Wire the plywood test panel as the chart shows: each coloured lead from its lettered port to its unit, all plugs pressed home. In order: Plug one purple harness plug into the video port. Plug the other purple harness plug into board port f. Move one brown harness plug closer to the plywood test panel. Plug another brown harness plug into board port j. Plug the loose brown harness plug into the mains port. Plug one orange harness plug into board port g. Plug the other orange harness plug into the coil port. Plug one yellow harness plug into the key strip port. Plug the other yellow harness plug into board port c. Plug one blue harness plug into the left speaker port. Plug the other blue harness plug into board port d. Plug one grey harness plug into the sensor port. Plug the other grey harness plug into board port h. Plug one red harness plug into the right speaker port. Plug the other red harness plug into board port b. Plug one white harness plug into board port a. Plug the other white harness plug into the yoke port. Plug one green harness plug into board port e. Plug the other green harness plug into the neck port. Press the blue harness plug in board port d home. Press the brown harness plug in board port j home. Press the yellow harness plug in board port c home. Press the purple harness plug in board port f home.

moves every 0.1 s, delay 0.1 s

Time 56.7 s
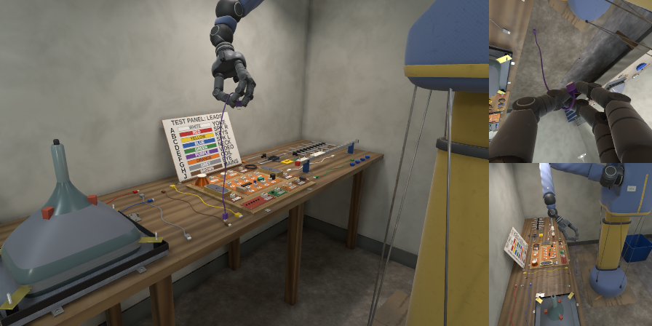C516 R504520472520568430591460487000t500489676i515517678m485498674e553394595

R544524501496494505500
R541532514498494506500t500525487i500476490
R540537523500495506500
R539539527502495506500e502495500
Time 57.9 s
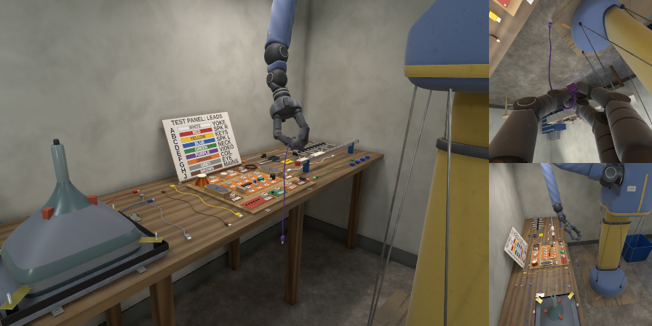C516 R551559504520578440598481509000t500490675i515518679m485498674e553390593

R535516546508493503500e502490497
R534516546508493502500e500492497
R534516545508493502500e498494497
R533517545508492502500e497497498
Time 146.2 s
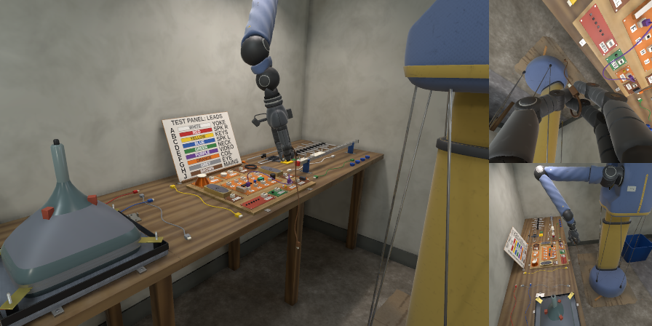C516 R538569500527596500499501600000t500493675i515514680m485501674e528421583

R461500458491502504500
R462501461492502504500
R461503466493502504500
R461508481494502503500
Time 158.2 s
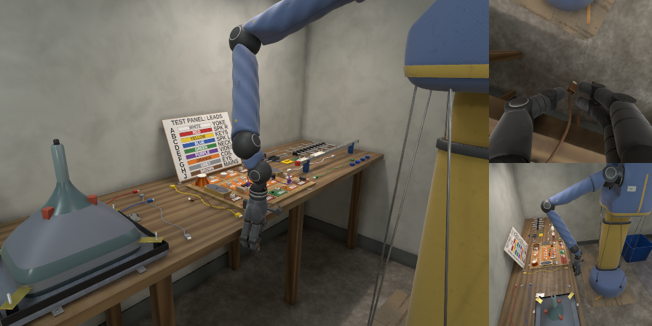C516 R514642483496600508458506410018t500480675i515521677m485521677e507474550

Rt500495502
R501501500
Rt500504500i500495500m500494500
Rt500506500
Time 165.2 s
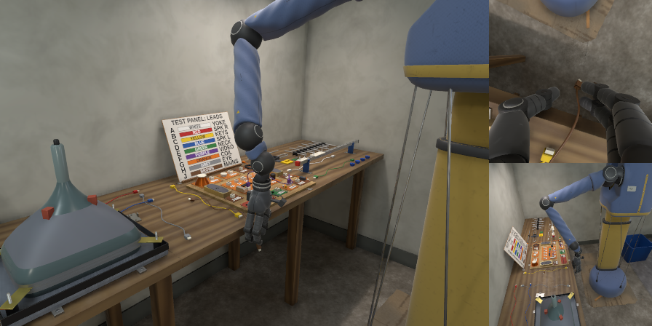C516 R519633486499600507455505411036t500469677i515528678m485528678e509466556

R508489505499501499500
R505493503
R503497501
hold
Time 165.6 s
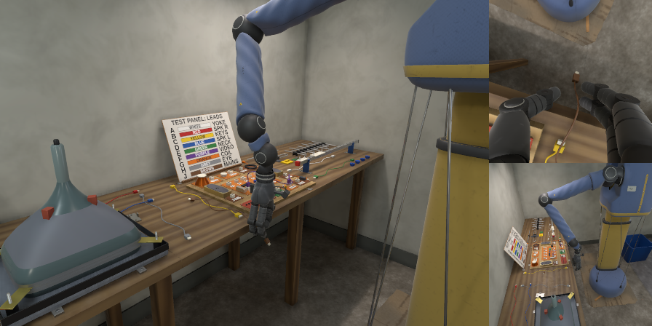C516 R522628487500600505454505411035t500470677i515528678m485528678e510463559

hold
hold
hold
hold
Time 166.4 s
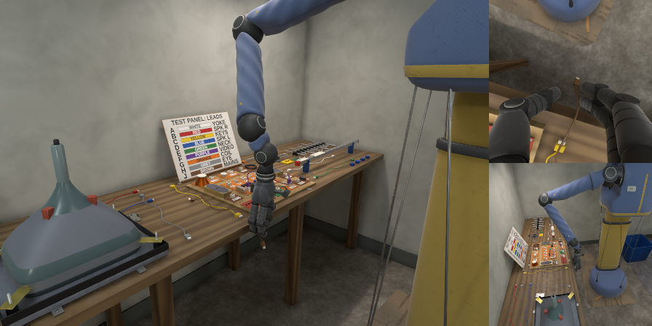C516 R522628487500600505454505412035t500471677i515528678m485528678e510463559

hold
hold
hold
hold
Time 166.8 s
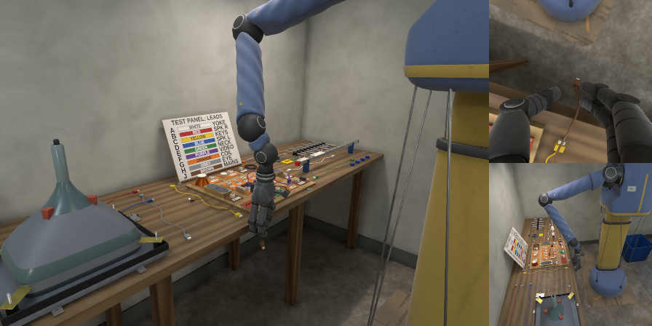C516 R522628487500600505454505412035t500471677i515528678m485528678e510463559

R502500500499502502500t500499500i500501500m500501500
R502500499498504504500
R503500499497507506500
R504500498495510509500
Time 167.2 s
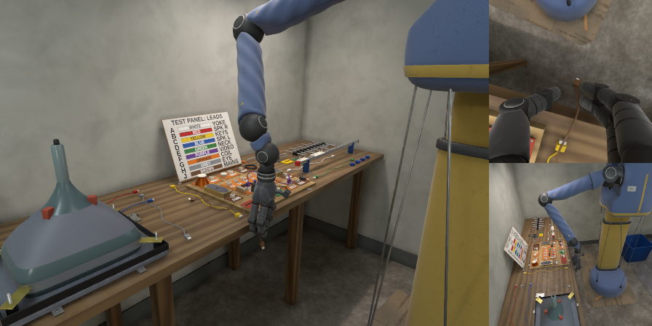C516 R522628487497600504450502413036t500470677i515529678m485529678e511463560

R505500498493514512500
R505499498491516514500
R505499498489517515500
R505499498488517515500e510503509
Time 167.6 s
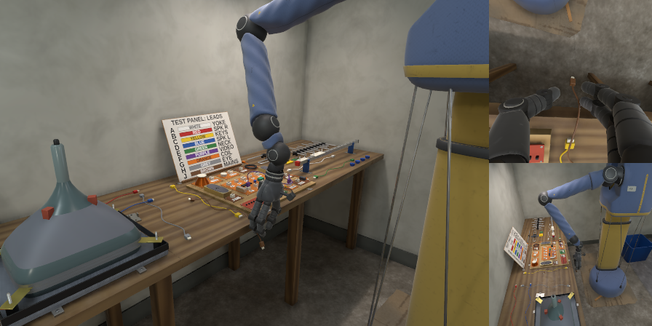C516 R523628486480598497435484426036t500470677i515529678m485529678e515462565

R505500498487517514500
R504501498487516514500
R504504500488514512500
R502508501489511510500
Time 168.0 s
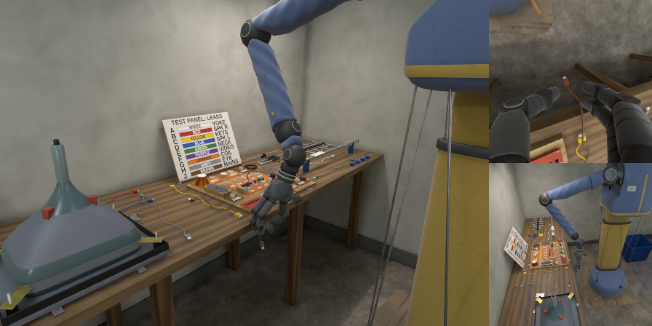C516 R524628485461591488424461447037t500470677i515529678m485529678e519469566

R499512503492507508500
R498514504495504506500
R498513503497502504500
R499510502499501502500
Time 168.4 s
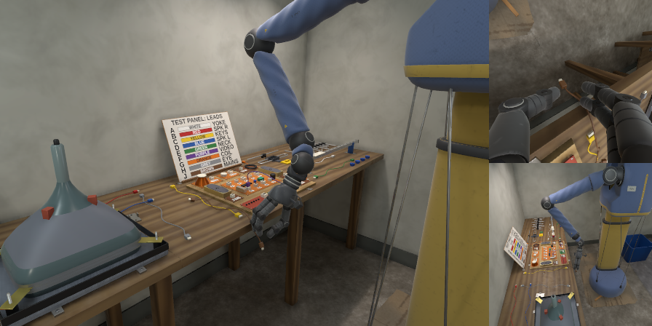C516 R523632486452586484424450459037t500470677i515529678m485529678e521476564

hold
hold
hold
R501501500
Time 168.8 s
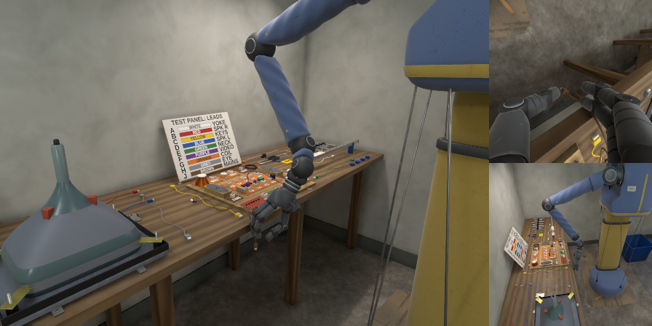C516 R522634487451586484424449460037t500470677i515529678m485529678e521477564

hold
hold
hold
hold
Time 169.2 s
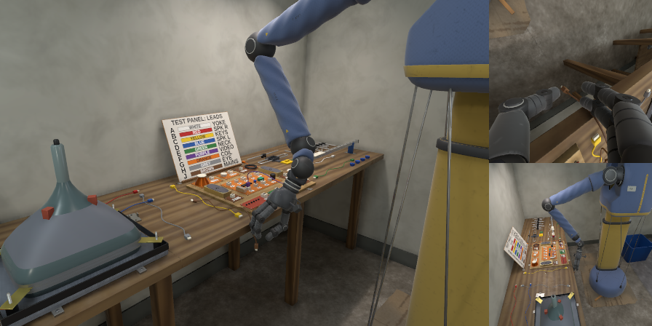C516 R522634487451586484424449460037t500470677i515529678m485529678e521478564

hold
R502496499
R503493497
R505489496
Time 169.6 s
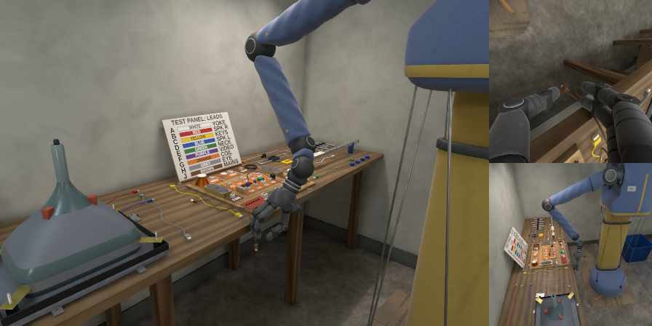C516 R522633486451586484424449460037t500470677i515529678m485529678e521477564

R505487496
R505487497499500501500
R505490497
R504495498
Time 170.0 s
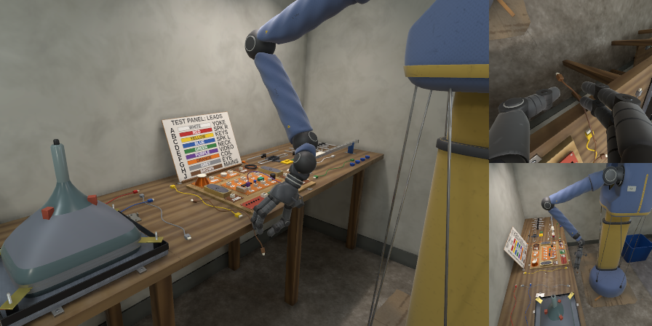C516 R524628485451585483424448460037t500470677i515529678m485529678e522475566

hold
hold
hold
hold
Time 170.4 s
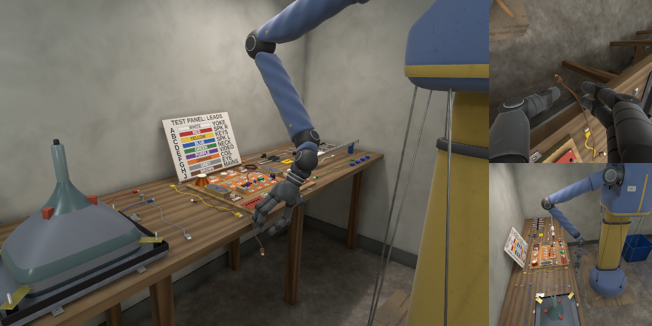C516 R524627484450585483425448460037t500470677i515529678m485529678e522475566

R501500500
hold
hold
hold
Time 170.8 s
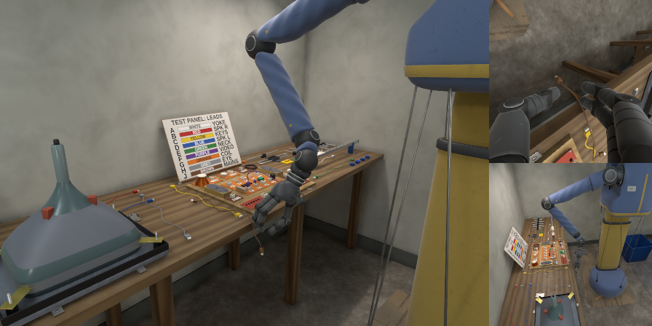C516 R524627484450585483425448460037t500470677i515529678m485529678e522475566

R501498500502499500500t500501500i500499500m500499500
R501495500505498499500
R501490499509495498500
R501485499512493497500
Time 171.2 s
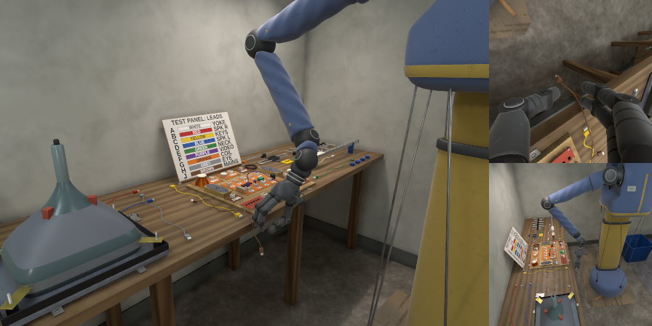C516 R524626484452586486425451456035t500470677i515528678m485528678e521473566

R502481497515491496500
R503480497517490496500e488478498
R504482496516490496500e489483497
R505487496513492496500
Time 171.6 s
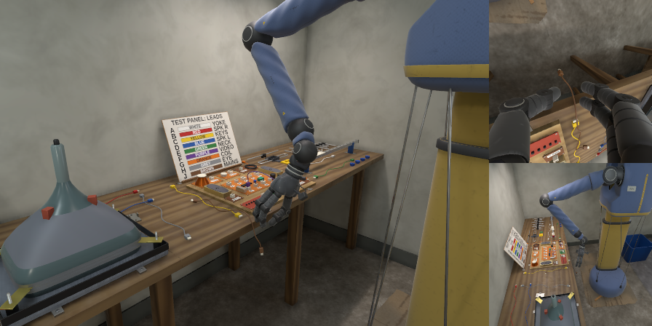C516 R525620484456590496429463440035t500471677i515528678m485528678e518467566

R507490496512493495500
R507490496511493496500
R507491496510494496500
R508494495509495496500
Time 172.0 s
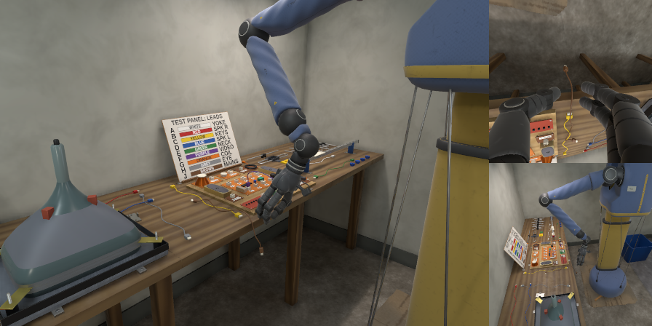C516 R528614482462592508436480426035t500471677i515528678m485528678e514467563

R507494496509496496500
R507496497507496497500
R505497498506497498500
R503499499
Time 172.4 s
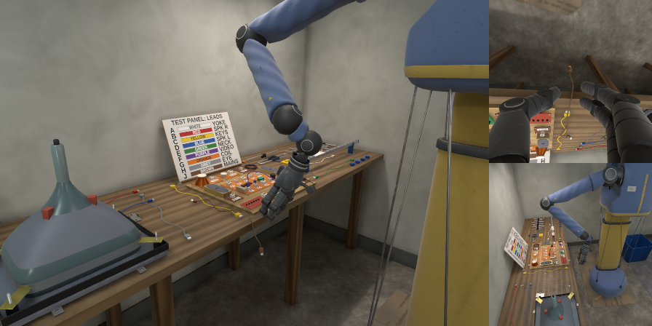C516 R530611481465593514441490420035t500471677i515528678m485528678e512473557

hold
R501501500
hold
hold
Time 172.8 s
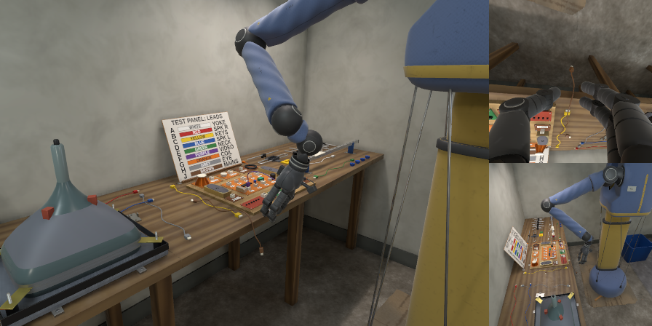C516 R531611481466593516441492420035t500471677i515528678m485528678e512475555

hold
R501504500500501500500
R500509500499503500500
R498517501497507500500
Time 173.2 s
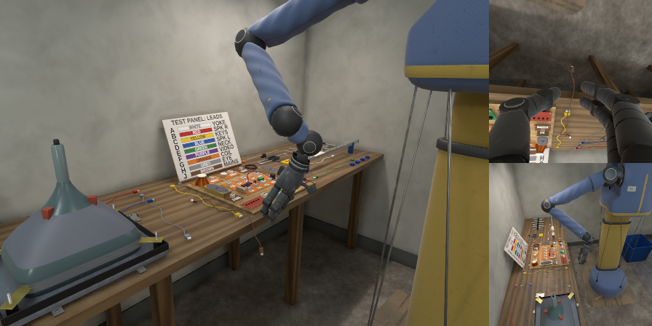C516 R530612481466593517440492420035t500471677i515528678m485528678e512475555

R497523502495510500500
R495530503493513500500
R494534503492514500500e504499503
R492535503493513500500e502502501
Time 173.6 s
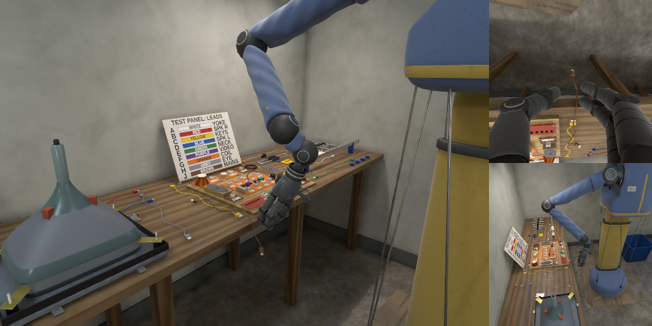C516 R528623482469594515428487431035t500471677i515528678m485528678e514477556

R491533503494510500500e502503500
R492527504496507500500
R493519504497504500500
R495512503
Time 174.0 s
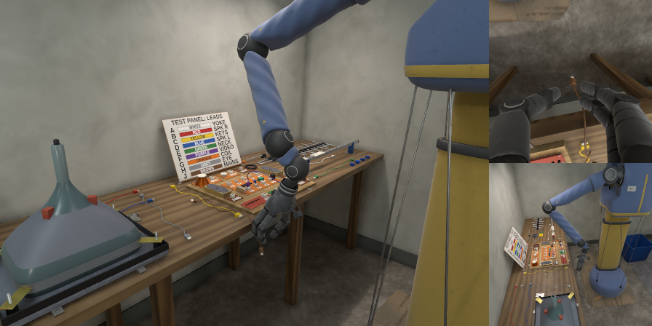C516 R525636484470595514420483443035t500471677i515528678m485528678e514480555

R497507502
hold
R501501500
hold
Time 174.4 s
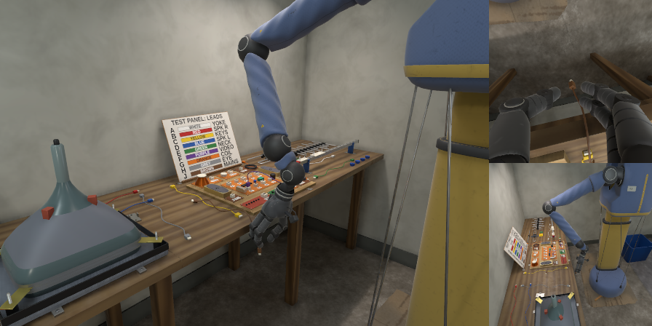C516 R523638484471595513420483443035t500471677i515528678m485528678e515480555

hold
hold
hold
hold
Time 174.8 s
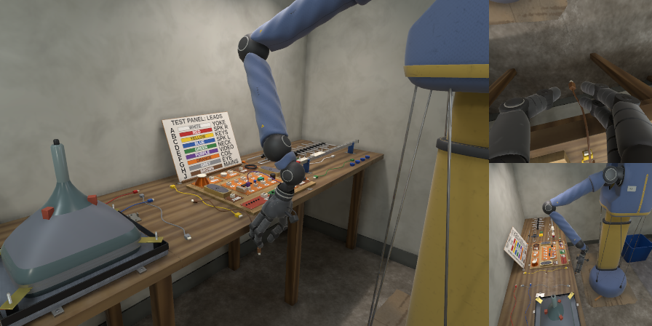C516 R523639484471595513420483443035t500471677i515528678m485528678e515480555

R500503500501502501500t500501500i500499500m500499500
R498507501503505502500
R496511502505508503500
R494513503506509504500t500501500i500499500
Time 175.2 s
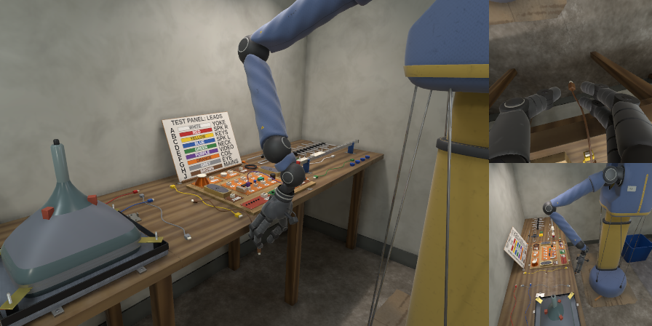C516 R523640485470594516417483446033t500471677i515527678m485527678e515484553

R496512502506508503500
R497508502505507503500
R499504501
R500502501
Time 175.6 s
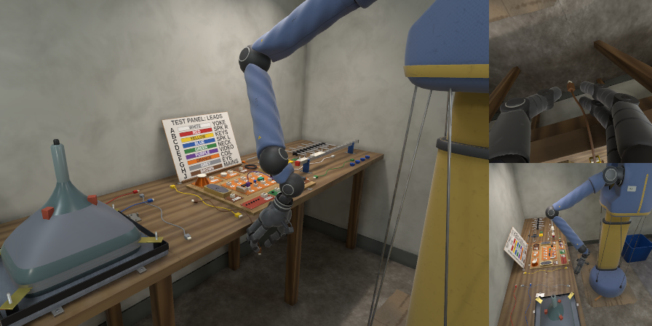C516 R521644486468591526413483455032t500472677i515527678m485527678e516492548

hold
hold
hold
hold
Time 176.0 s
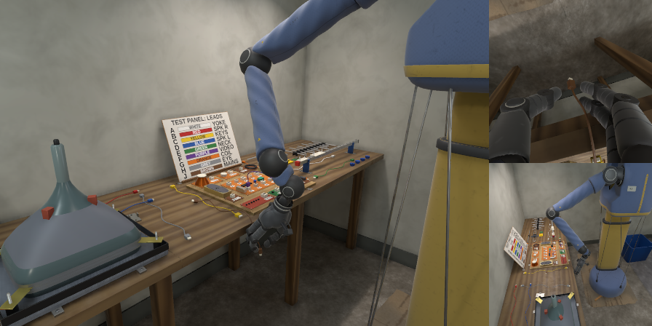C516 R521645486468591526413483455032t500472677i515527678m485527678e516492548

hold
hold
hold
R501502500499498499500
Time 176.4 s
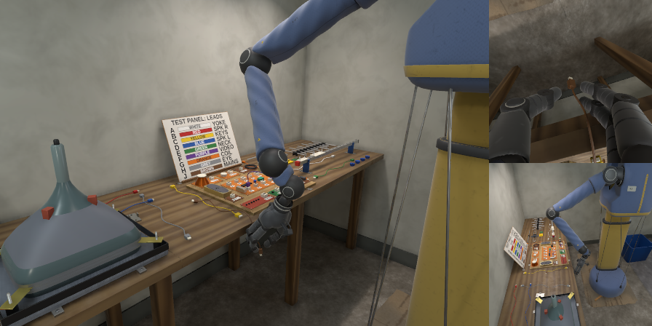C516 R521645486468591526413483455032t500472677i515527678m485527678e516492548

R500503501499496498500
R499503502498496497500
R500503502498496497500
R500502501
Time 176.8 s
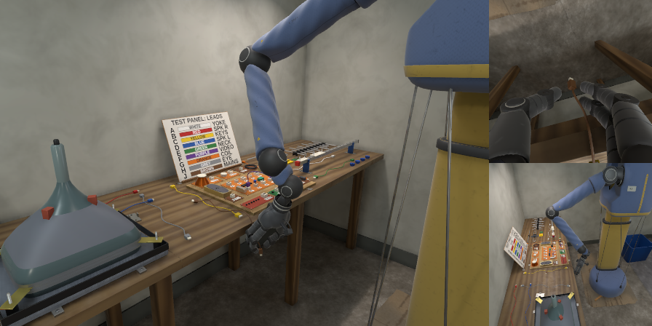C516 R520646487470592523414485451032t500472677i515527678m485527678e515489549

hold
hold
R501501499499499500500t500504500i500496500m500495500
Rt500503499i500499500m500497499
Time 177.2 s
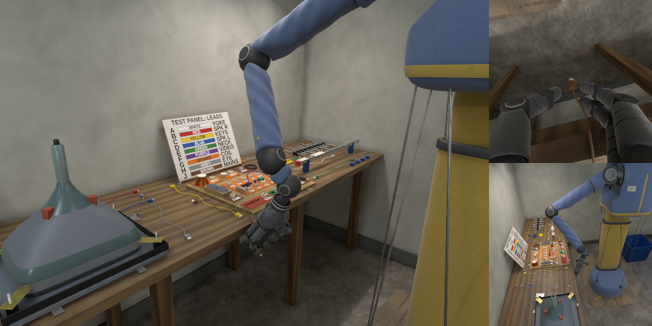C516 R520646487470593522415485450032t500472677i515526678m485527678e515489550

R501502499499499500500t500507498i500496499m500495498
R502502499498500499500t500501500i500499500m500499500
Rt500504499i500496499m500496499
Rt500499501i500499501m500500501
